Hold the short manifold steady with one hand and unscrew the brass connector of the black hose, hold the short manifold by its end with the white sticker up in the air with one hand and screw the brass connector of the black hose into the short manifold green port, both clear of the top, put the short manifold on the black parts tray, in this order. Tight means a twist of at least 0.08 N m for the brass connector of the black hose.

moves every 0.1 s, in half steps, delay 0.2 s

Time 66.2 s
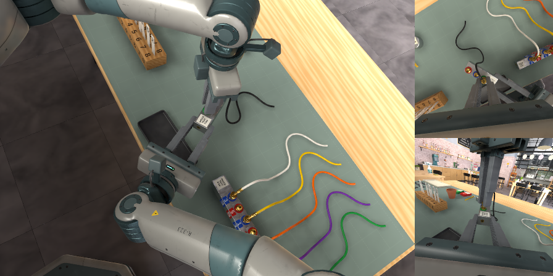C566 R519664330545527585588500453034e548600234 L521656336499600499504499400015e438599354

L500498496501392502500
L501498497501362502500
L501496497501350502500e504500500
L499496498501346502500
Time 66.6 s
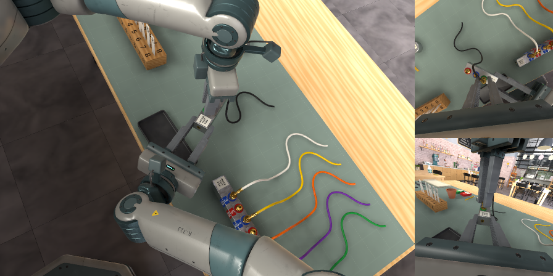C566 R519664330545527585588500453034e548600234 L521656336499600499531499405021e439599354

L498496496501346502500
L498496496500346500500e503500501
L498498496500346500500
L499498498501346502500
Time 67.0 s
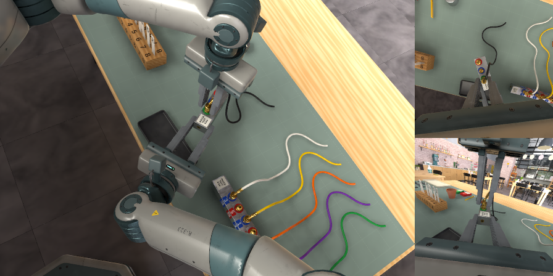C566 R519664330545527585588500453034e548600234 L521656336499600499595500469021e439599354

L501498497501352502500e504500500
L501498497501392502500
L500498496502444499488
L498496496502520499500
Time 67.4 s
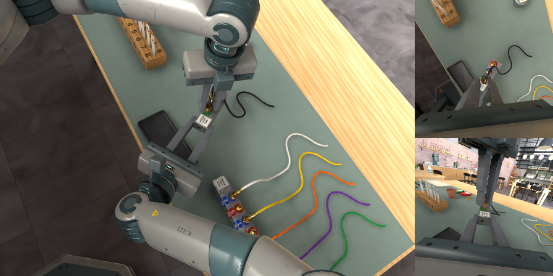C566 R519664330545527585588500453034e548600234 L521656336499600499592501540021e439598354

L498496496499584498500
L498496496499626498500
L499498498499646498500e504500500
L499498498500652500493
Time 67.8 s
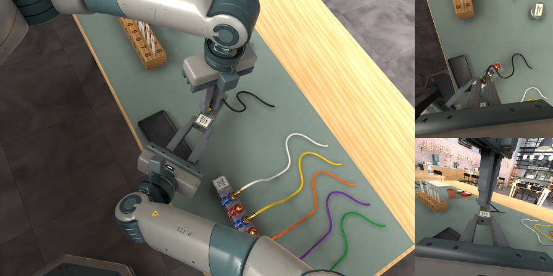C566 R519664330545527585588500453034e548600234 L521656336500600499595501530015e438599354

L499498498500654500500
L500496496502654499500
L498496496501654497500e504500500
L498496496501654497500
